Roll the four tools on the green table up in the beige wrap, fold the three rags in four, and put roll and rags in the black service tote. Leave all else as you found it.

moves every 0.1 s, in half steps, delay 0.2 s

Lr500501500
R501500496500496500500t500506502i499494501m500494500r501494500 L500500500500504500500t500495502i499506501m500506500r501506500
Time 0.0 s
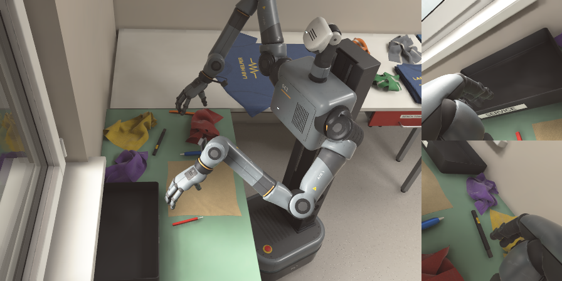C546 R505802596499600501413500451096t517487622i529606624m506607625r482607621e569688648 L501797475501600500587499549096t517513622i529394623m506393625r482393621e601788462

R502500491500492500500t500511502i499489501m500488500r501488500 L501502498500512500500t500489502i499511501m500512500r501512500
R504500485500486500500t500512501i499489501m500488500r501488500 L503504497500522500500i499511501m500512500r501512500
R505502481500482500500t500512500i499488500m500488500r501489500 L501506496500528500500t500489500i499512500m500512500r501512500
R505502478500478500500t500510500i499488500m500488500r501488500 L500506497500532500500t500490500i499512500m500512500r501512500
R506502477500478500500t500511500i499489500m500488500r501488500 L500506497500534500500t500490500i499511500m500512500r501512500
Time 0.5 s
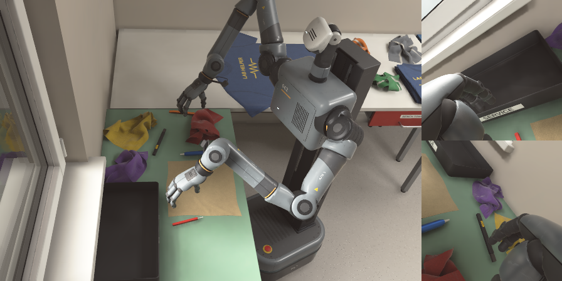C546 R505802594499600501417500445080t517499624i528594625m506595625r483595621e568689650 L501798474501600500592499538081t517502624i528405625m506405625r483405621e602788461

R506502477500478500500t500513500i499489500m500488500r501488500 L503506497500534500500t500488500i499511500m500512500r501512500
R506500477500478500500t500505500i500499500m500500499r500495500 L503506497500532500500t500489500i499512500m500512500r501512500
R506500477498478499500t501515498i500493499m500498499r500496500 L501506496500532500500t500490500i499511500m500511500r501510500
R505502478498478499500t500501500i500497500m500497500r500498500 L501506496502532501500t500491500i499505500m500505500r500505500
R505502478500478500500t500502500i500497500m500498501 L501506496502532501500t500501500m500501500r500503500
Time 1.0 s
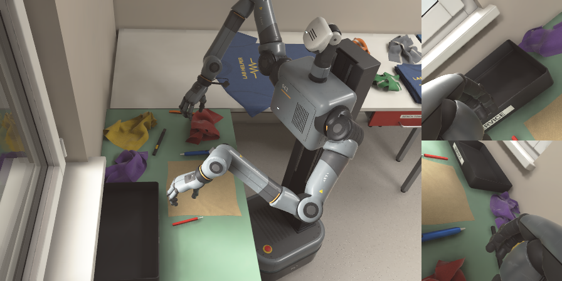C546 R507803588499600501430500429052t517513624i527581625m506582624r484580621e565694654 L502800473501600500600499508046t517486624i526424625m506423625r485424621e606787458

R506502477500478500500t500511498i499492499m500494500 L501508496500534500500t500493499i499506499m500503499
R507502475500478500500t500499500i500501500m500498500 L501506498500534500500t500498500i500502500m500502500
R505500478500478500500i500501500 L503506497500532500500t500495499i500503499r500501500
R505500478500478500500 L501506496500532500500t501487498i500506499m500504500
R506502477498478499500 L500506497500532500500t500499500i500498500m500501500
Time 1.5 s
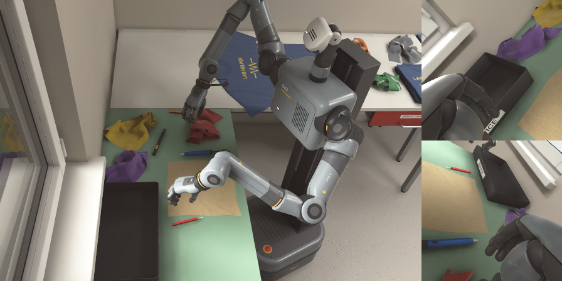C546 R509803581500600501446500416038t517522623i526575624m506577624r485578621e561700657 L502802473500600500597500477033t517479624i526431625m506429624r485428621e608785455

R506502477498478499500i500501500 L500506497500534500500m500499500
R505502478499478502500 L503506497500534500500m500498500
R506502479500478500500 L503506497500532500500
R506502477500478500500 L501506496500532500500
R506502477500478500500 L500506497500532500500
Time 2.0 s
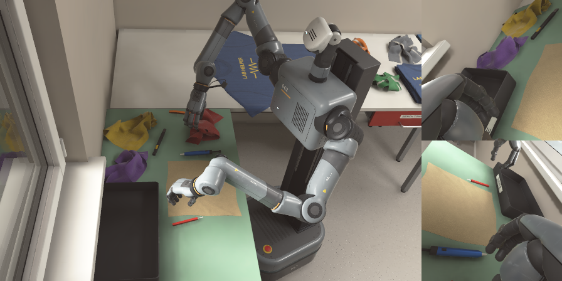C546 R510804575499600500465500406044t517516623i526577625m506577624r485578621e556706660 L502803472500600500585500448032t517477624i526429624m506429624r485429621e606782453

R505502478500478500500 L500506497500534500500
R506502477500478500500 L501506498500534500500
R506500477500478500500 L503506497500532500500
R507516475498476499500 L503516497500532500500
R510540472498472499500 L501532498500534500500
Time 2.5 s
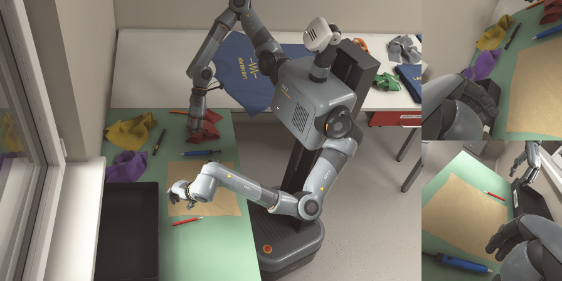C546 R512804569500600500485500401045t517516623i526577625m506577624r485578621e550714661 L502805471500600500565500424032t517477624i526429624m506429624r485429621e602778454

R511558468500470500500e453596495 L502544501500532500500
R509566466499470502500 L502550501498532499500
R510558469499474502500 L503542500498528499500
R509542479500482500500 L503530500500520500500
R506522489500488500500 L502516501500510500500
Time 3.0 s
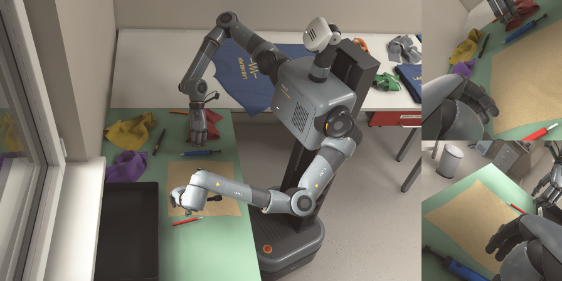C546 R514816562500600500509500400045t517516623i526577625m506577624r485578621e539736661 L503814471500600500542500409032t517478624i526429624m506429624r485429621e597777456

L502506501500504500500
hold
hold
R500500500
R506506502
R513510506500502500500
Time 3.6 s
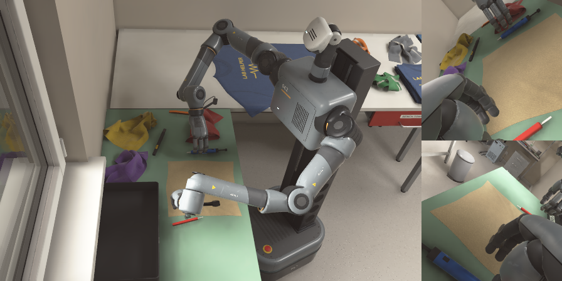C546 R515822559500600500519500402045t517516623i526577625m506577624r485578621e536744658 L503818471500600500533500405032t517478624i526429624m506429624r485429621e595776458

R520516511
R523520513502502501500
R521526512
R518528507
R509524502
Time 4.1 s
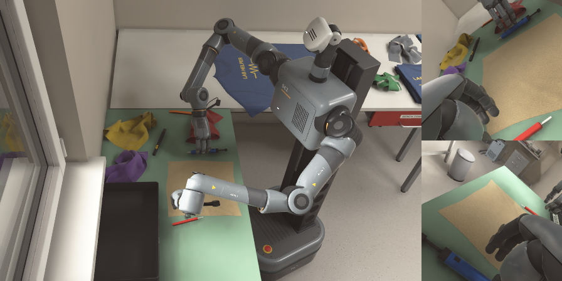C546 R518825560500600500518500402045t517516623i526577625m506577624r485578621e537743660 L503818471500600500533500405032t517478624i526429624m506429624r485429621e595776458

R502516501
R500508500
R500502500
hold
hold
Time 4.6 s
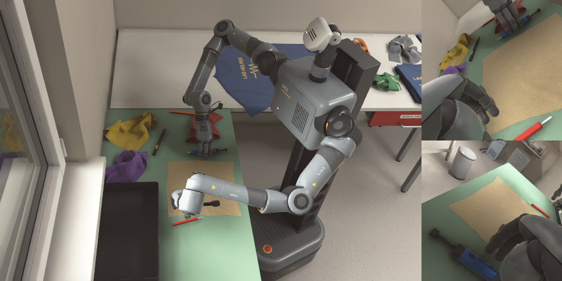C546 R521831562500600500517500402045t517516623i526577625m506577624r485578621e537745660 L503818471500600500533500405032t517478624i526429624m506429624r485429621e595776458

R500502500
R500504500
R500506500
R500506500
R500506500
R500506500
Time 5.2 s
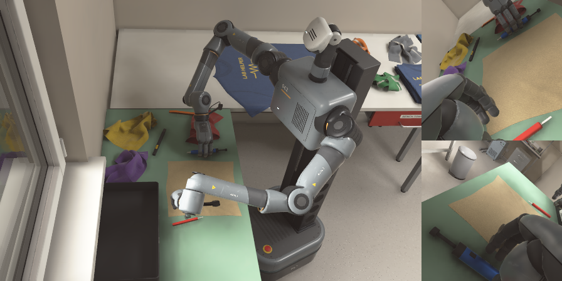C546 R521832562500600500517500402045t517516623i526577625m506577624r485578621e537746660 L503818471500600500533500405032t517478624i526429624m506429624r485429621e595776458

R500506500
R500506500
R500506500
R500500500
hold
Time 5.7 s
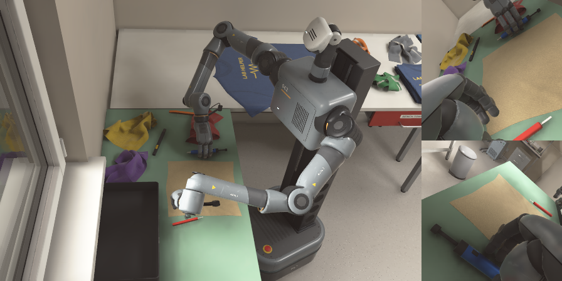C546 R521833562500600500517500402045t517516623i526577625m506577624r485578621e537747659 L503818471500600500533500405032t517478624i526429624m506429624r485429621e595776458

Rt499500500
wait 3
Rr500499500
R500498500t500505500i500495500m500495500r500495500
hold
Rm500495500r500495500
Rt500504500i500496500m500495500r500494500
Ri500496500m500495500r500494500
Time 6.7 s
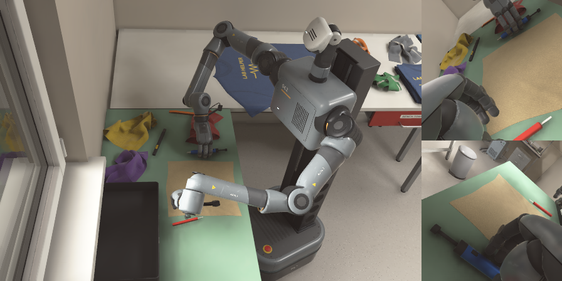C546 R521833562500600501517501402038t517519623i526574625m506574624r485574621e537747659 L503818471500600500533500405032t517478624i526429624m506429624r485429621e595776458

Rt500504500i500496500m500495500r501494500
Rt500504500i500496500m500495500r501494500
Rt500504500i500496500m500495500r501494500
Rt500504500i500496500m500495500r501494500
Rt500504500i500496500m500495500r501494500
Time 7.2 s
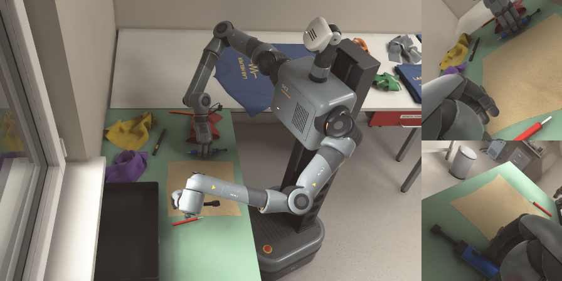C546 R521833562500600500517500402027t517524624i525568624m506567624r486566621e537747659 L503818471500600500533500405032t517478624i526429624m506429624r485429621e595776458

Rt500504500i500496500m500495500r501494500
Rt500499500i500496500m500495500r501494499
Rt500499500i500495500m500501500r500500499
Ri500495500m500501500
Rt500503500i500499500m500499500r500499500
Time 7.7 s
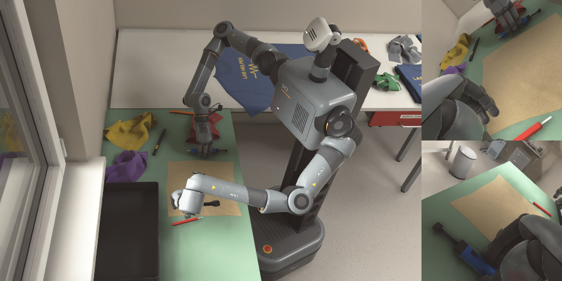C546 R521833562500600500517500402018t517527624i525563625m506560625r486558622e537747659 L503818471500600500533500405032t517478624i526429624m506429624r485429621e595776458

Rt501509498i500498499m500496499r500499500
Rt501514497i500496498m500495499
Rt501515496i499493497m500496498r500498499
R501496498
R500484497498500499500t501514496i499492497m500495498
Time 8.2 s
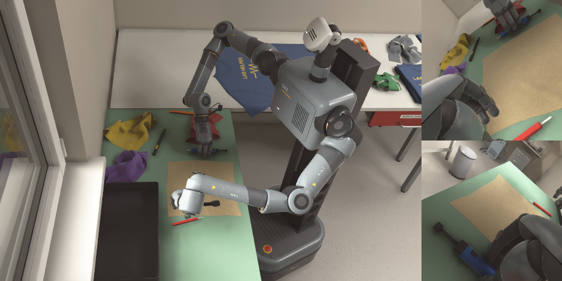C546 R521833562500600500517501402016t517528624i525561625m506559625r486558621e537747659 L503818471500600500533500405032t517478624i526429624m506429624r485429621e595776458

R501472493498502499500i499492498
R500466482
R498462470500504500500
R497470456500504500500
R496478445500504500500
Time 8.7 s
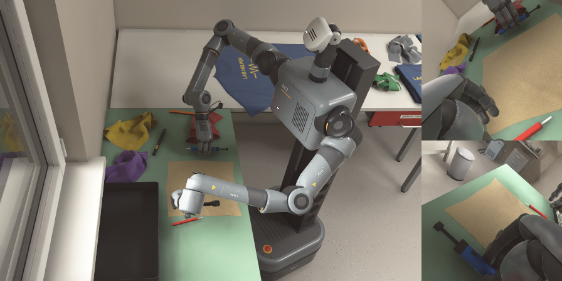C546 R521829561500600500517500401015t517528624i525561625m506559625r487557621e537745659 L503818471500600500533500405032t517478624i526429624m506429624r485429621e595776458

R494484441500504500500
R495488439500504500500
R497496441
R498502439500502500500
R497504438
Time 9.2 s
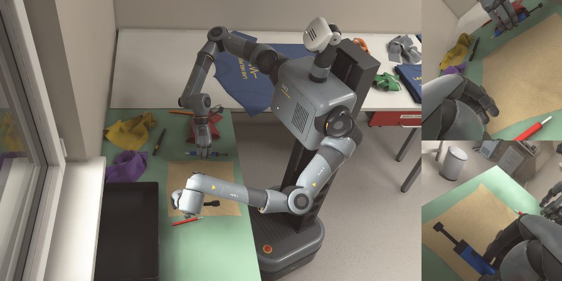C546 R520822545500600500512500401015t517528624i525561625m506559625r487557621e529751651 L503818471500600500533500405032t517478624i526429624m506429624r485429621e595776458

R497504438499504502500
R497506438
R497506441
R497516446500502500500
R497526456
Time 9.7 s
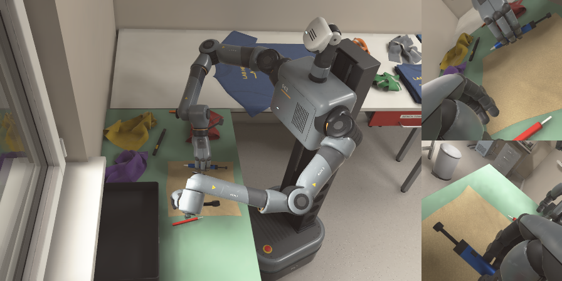C546 R519824528500600500510500401015t517528624i525561625m506559625r487557621e521759638 L503818471500600500533500405032t517478624i526429624m506429624r485429621e595776458

R498528470
R498522483
R501512493
hold
hold
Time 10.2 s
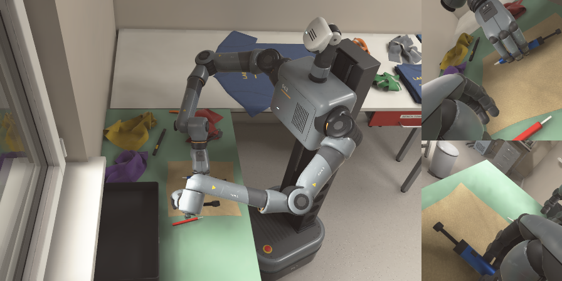C546 R518829518501600500509500400015t517528624i525561625m506559625r487557621e518765628 L503818471500600500533500405032t517478624i526429624m506429624r485429621e595776458

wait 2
R500502500
R500504500
R500506500
R499506502
R499506502
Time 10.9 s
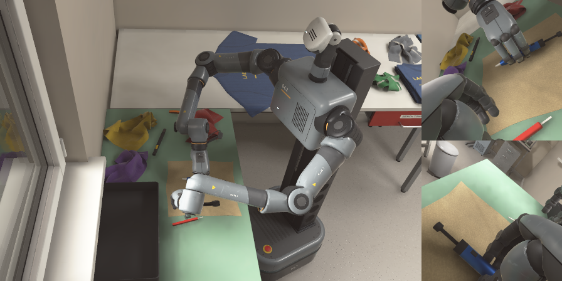C546 R518831518500600500509500400015t517528624i525561625m506559625r487557621e519766627 L503818471500600500533500405032t517478624i526429624m506429624r485429621e595776458

R500506500
R500506500
R500506500
R502506501
R502506501
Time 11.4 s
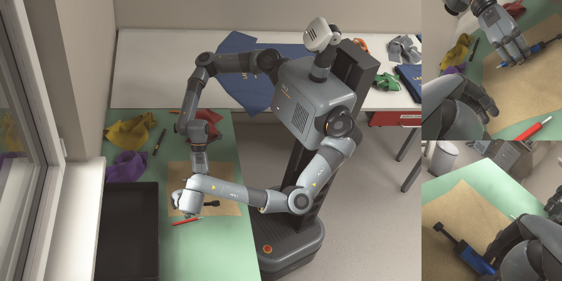C546 R518832518500600500509500400015t517528624i525561625m506559625r487557621e519767627 L503818471500600500533500405032t517478624i526429624m506429624r485429621e595776458

R500500500
hold
R500500500
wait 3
Rt500513497r500499500
Rt500506499i500496499m500498499
R500498500t501500500i500501500m500501500r500500499
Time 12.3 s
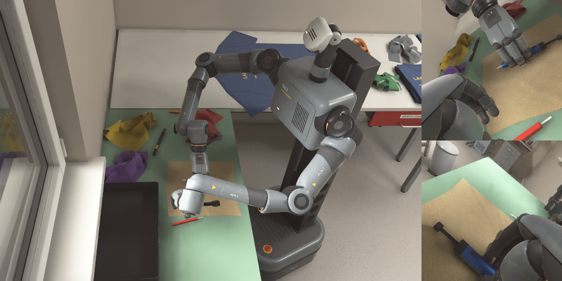C546 R518833518500600500509500400015t517528623i525561625m506559625r487557621e519767627 L503818471500600500533500405032t517478624i526429624m506429624r485429621e595776458

Rt500499500r500501500
Rt500499500i500502500m500502500r500502500
Rt500498500i500502500m500502500r500503500
Rt500497500i500503500m500504500r500504500
Rt500493500i501509500m500511500r499512500
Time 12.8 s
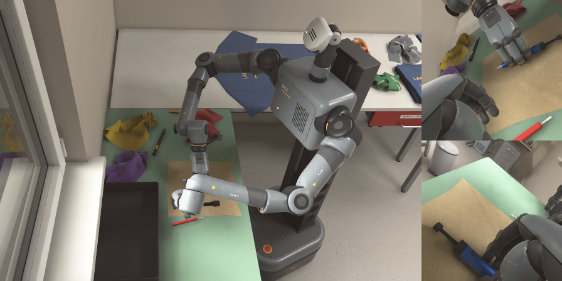C546 R518833518500600500509500400019t517526624i525562625m506561625r486558621e519767627 L503818471500600500533500405032t517478624i526429624m506429624r485429621e595776458

Rt500495500r499510500
Rt500498500r499509500
hold
hold
Re488472495
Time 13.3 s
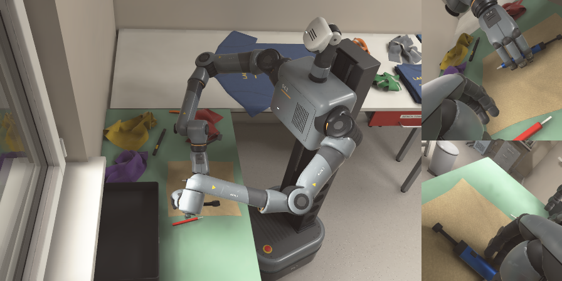C546 R518833518500600500509500400034t517521624i526571625m506572625r485570621e519767627 L503818471500600500533500405032t517478624i526429624m506429624r485429621e595776458

R503500500e477446487
Re476436483
Re478436479
Re481436476
R499500502500502500500e485442475
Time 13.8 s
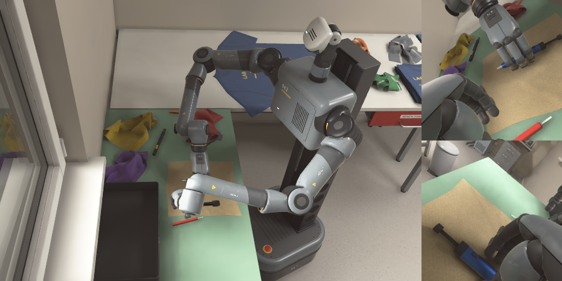C546 R518833518500600500509500400034t517521624i526572625m506572625r485572621e515758625 L503818471500600500533500405032t517478624i526429624m506429624r485429621e595776458

Re487444474
Re490448474
R500500500e493450471 Le501496498
Re495456468
Re497458469
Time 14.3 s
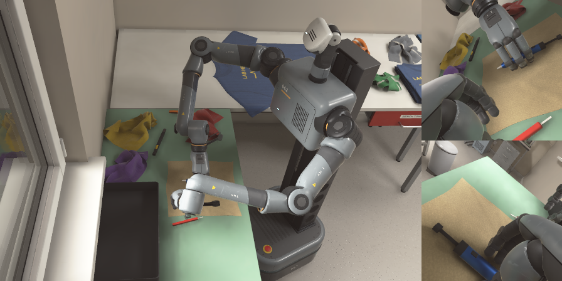C546 R518833518500600499509499400034t517521624i526572625m506572625r485572621e511742618 L503819471500600500533500405032t517478624i526429624m506429624r485429621e595776458

Re498462470
Re499470479
R502502501e500476484
Re501478483
hold
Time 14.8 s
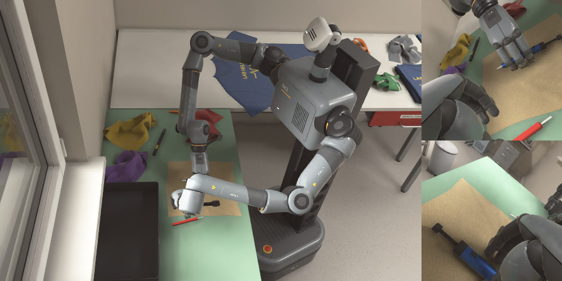C546 R518833518500600499509500400034t517521624i526572625m506572625r485572621e510731611 L503818471500600500533500405032t517478624i526429624m506429624r485429621e595776458

Re501486493
R500500500
hold
R500494500e504484493
R502476501e507466498
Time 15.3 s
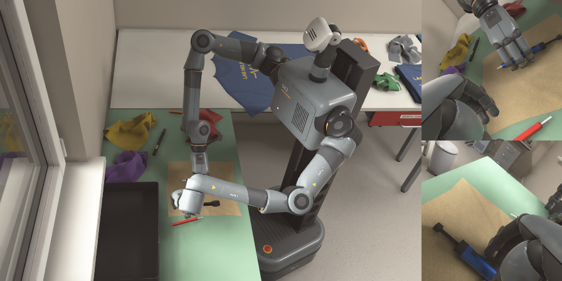C546 R518833518500600500509500400034t517521624i526572625m506572625r485572621e511727608 L503818471500600500533500405032t517478624i526429624m506429624r485429621e595776457

R498462506502504501500e510458500
R493452512502510501500
R485454521500518500500
R479468532500526500500
R473480540500530500500
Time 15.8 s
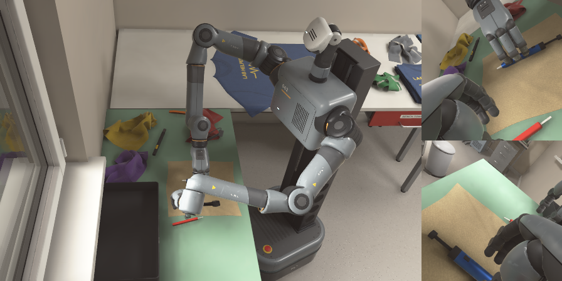C546 R518827518499600500507500400034t517521624i526572625m506572625r485572621e513718609 L503818471500600500533500405032t517478624i526429624m506429624r485429621e595776457

R471484541501532498500
R471482538500532500500
R471482536500532500500e516484537
R471486538502530501500e516494547
R473488543502530501500e516500550
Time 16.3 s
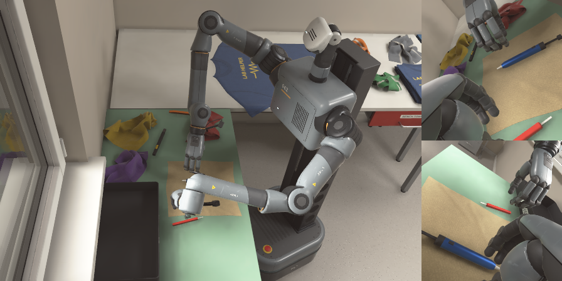C546 R510819529500600499478499402034t517521624i526572625m506572625r485572621e517709617 L503818471500600500533500405032t517478624i526429624m506429624r485429621e595776457

R470484543500532500500e518502551
R471484541500532500500e519502549
R473486540502532501500e519506544
R471490536503532500500e515512538
R472496531501532498500e512516533
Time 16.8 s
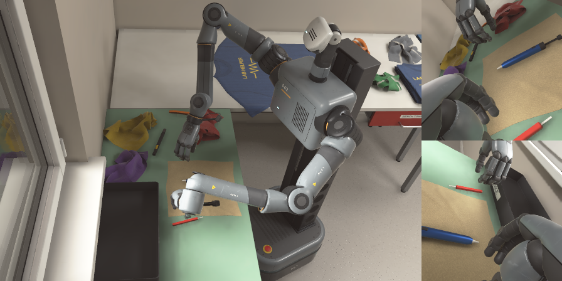C546 R502815540500600499451499413034t517521624i526572625m506572625r485572621e522709630 L503818471500600500533500405032t517478624i526429624m506429624r485429621e595776458

R472500528500532500500e508520528
R472502528502532501500e507522523
R472502528502532501500e505520522
R472502528500534500500e505520519
R470500527500534500500e503518515
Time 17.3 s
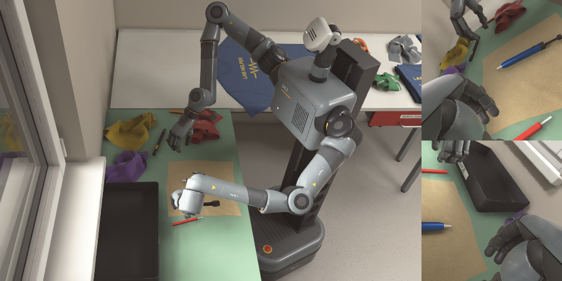C546 R495813549500600500427500432034t517521624i526572625m506572625r485572621e525714639 L503818471500600500533500405032t517478624i526429624m506429624r485429621e595776457

R469502529500532500500e503516513
R470502527502532501500e501516511
R472502528502532501500e501516508
R472500528500532500500e502514510
R472500528500532500500
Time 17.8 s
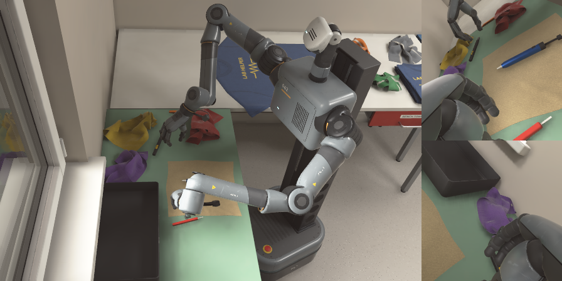C546 R487814556500600500411500455034t517521624i526572625m506572625r485572621e526719643 L503818471500600500533500405032t517478624i526429624m506429624r485429621e595776458

R472502528500532500500
R470502527502534501500
R472502528502534501500
R473504527500532500500
R470522524500532500500
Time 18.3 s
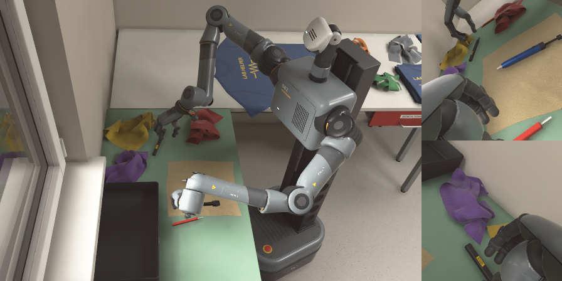C546 R479814564500600500401500484034t517521624i526572625m506572625r485572621e526721644 L503818471500600500533500405032t517478624i526429624m506429624r485429621e595776457

R469540522500530500500
R475542515502524501500
R482532509502516501500
R493516505500508500500e491502485
hold
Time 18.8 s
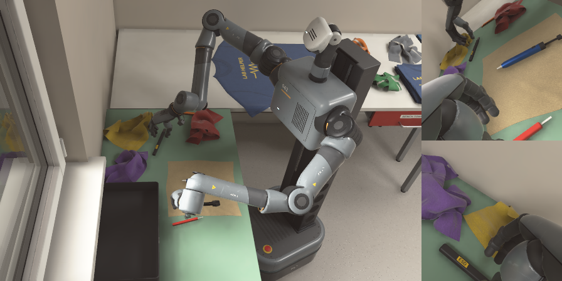C546 R471821570500600500401500516034t517521624i526572625m506572625r485572621e522724639 L503818471500600500533500405032t517478624i526429624m506429624r485429621e595776457

hold
hold
R497508500
R496518499
R494530498
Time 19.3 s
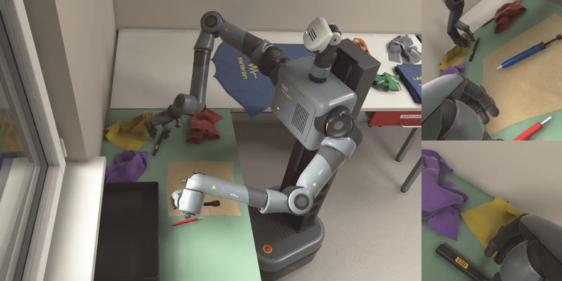C546 R470823571500600500402500519034t517521624i526572625m506572625r485572621e521724638 L503818471500600500533500405032t517478624i526429624m506429624r485429621e595776457

R494534498
R497528500
R499518502
hold
hold
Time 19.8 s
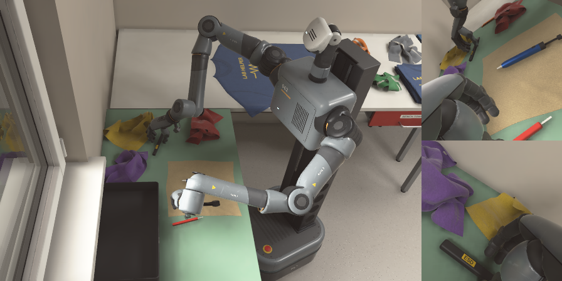C546 R468830571500600500402500519034t517521624i526572625m506572625r485572621e519727635 L503818471500600500533500405032t517478624i526429624m506429624r485429621e595776457

hold
R500500500
hold
R500504500
R500506500
R500506500
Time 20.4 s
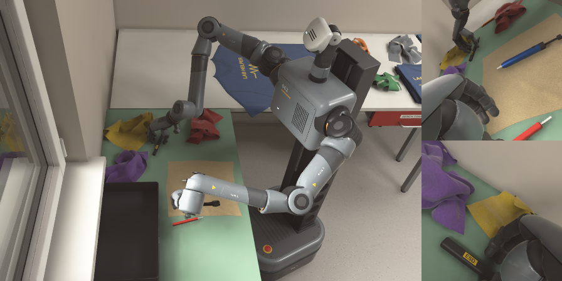C546 R468831571500600500402500519034t517521624i526572625m506572625r485572621e518728635 L503818471500600500533500405032t517478624i526429624m506429624r485429621e595776457

R500506500
R500508500
R500500500
hold
R500500500
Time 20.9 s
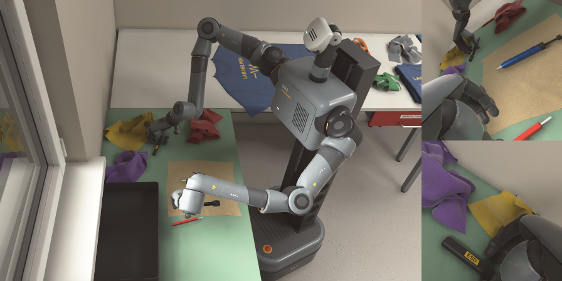C546 R468832571499600500402499519034t517521624i526572625m506572625r485572621e518729634 L503818471500600500533500405032t517478624i526429624m506429624r485429621e595776457

hold
hold
hold
Rt500506500i499494500m500495500r500496500
hold
R500498500t500506500i499494500m500494500r500496500
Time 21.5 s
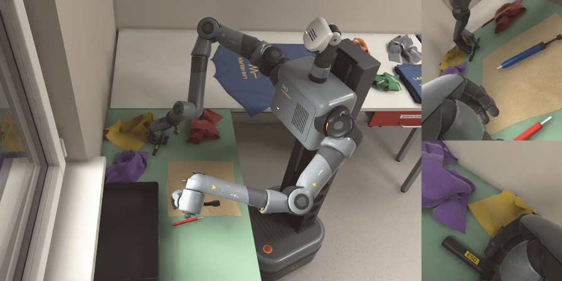C546 R468832571500600500402500519034t517521624i526572625m506572625r485572621e518729634 L503818471500600500533500405032t517478624i526429624m506429624r485429621e595776457

Rt500505500i499494500m500494500r500496500
Rt500504500i499494500m500494500r500496500
R500500500t500505500i499494500m500494500r500496500
Rt500505500i499493500m500494500r500496500
Rt500505500i499494500m500494500r500496500
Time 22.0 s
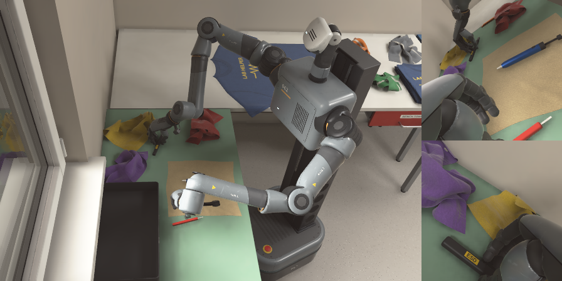C546 R468832571500600500402500519017t517529624i525563625m506563625r486566621e518729634 L503818471500600500533500405032t517478624i526429624m506429624r485429621e595776457

Rt500500499i500498499m500494499r500496500
Rt500506498i500496498m500499499r501492500
Rt501512496i500494497m500499498r501491500
Rt502517495i499492497m500498498
Rr500498499
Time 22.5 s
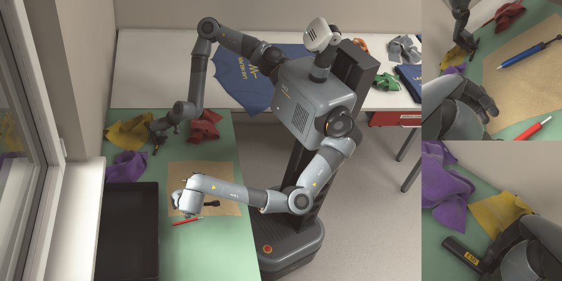C546 R468832571500600500402500519011t517530624i524558625m506557625r486561621e518729634 L503818471500600500533500405032t517478624i526429624m506429624r485429621e595776457

Rr500498499
Rt501514496
Rr500498499
hold
hold
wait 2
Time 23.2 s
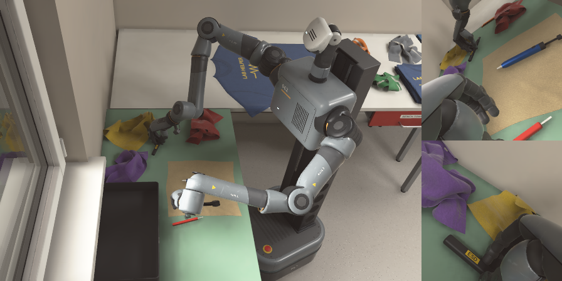C546 R468832571500600500402500519009t517532624i525558625m506558624r487556621e518729634 L503818471500600500533500405032t517478624i526429624m506429624r485429621e595776457

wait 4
R503484500
R507470498500498500500
R516462490500490500500
R525462485500478500500
R532464480500470500500
R533468478500468500500
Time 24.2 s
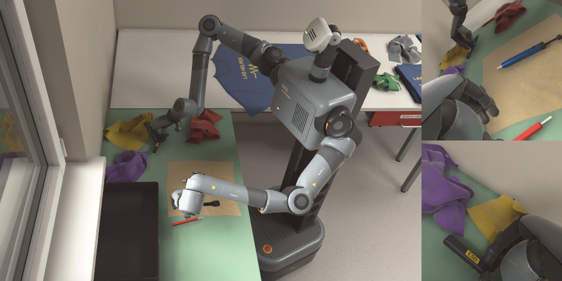C546 R470827570500600500401500516009t517532624i525558625m506558624r487556621e520726637 L503818471500600500533500405032t517478624i526429624m506429624r485429621e595776457

R535478477500468500500
R533484475500468500500
R532492474498466499500e508492506
R530498473498466499500
R530500473500468500500
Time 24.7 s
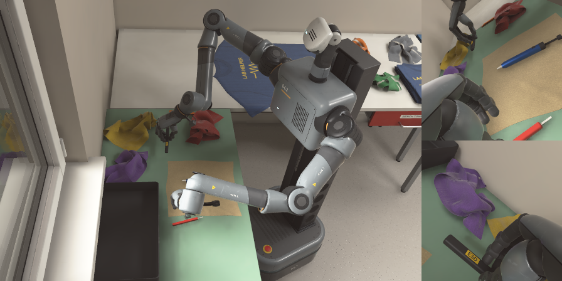C546 R479820564500600500401500487009t517532624i525558625m506558624r487556621e524724642 L503818471500600500533500405032t517478624i526429624m506429624r485429621e595776457

R530500476500468500500
R530498476498468499500
R532500474498466499500
R530500473500466500500e500508503
R529500474500468500500
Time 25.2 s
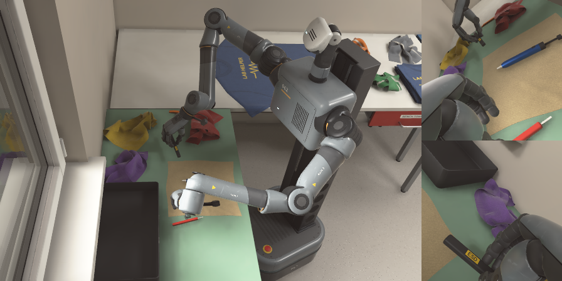C546 R487819557500600500410500457009t517532624i525558625m506558624r487556621e525723643 L503818471500600500533500405032t517478624i526429624m506429624r485429621e595776457

R529500474498468499500
R530498473498466499500
R532498474500466500500
R532498474500468500500
R530500473498468499500
